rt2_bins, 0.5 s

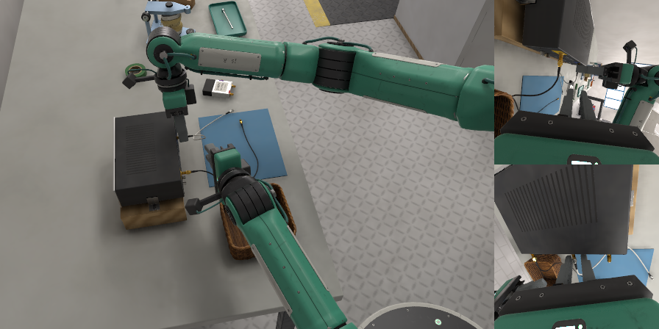R 670 -509 131, -7 33 -94, 6 -94 -33, 17. L 608 -420 160, 31 -89 -34, 2 -35 94, 14. Camera 593 181 907, -6 -60 -80, -99 11 0

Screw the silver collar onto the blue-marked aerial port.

0 127 131 126 61 102 132 215 128 129 128 128 128 128 222
